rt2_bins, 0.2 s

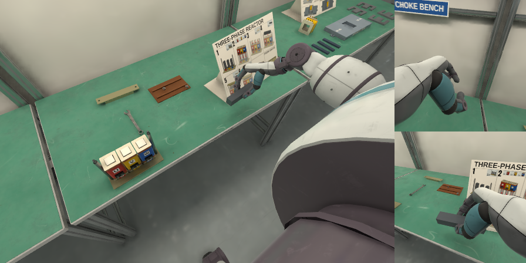R 510 -550 898, -1 49 -87, 100 3 0, 24, tips 20 36 152, 29 80 155, 6 82 154. L 758 480 1143, 52 -52 -67, -84 -43 -32, 18, tips 24 -31 134, 25 -86 135, 8 -54 93. Base. Camera 128 -42 1500, 45 -32 -83, -58 -82 0

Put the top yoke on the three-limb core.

0 130 170 144 128 127 126 235 128 128 128 128 128 128 128 128 128 128 128 128 128 128 128 215 128 128 128 128 128 128 128 128 128 128 128 128
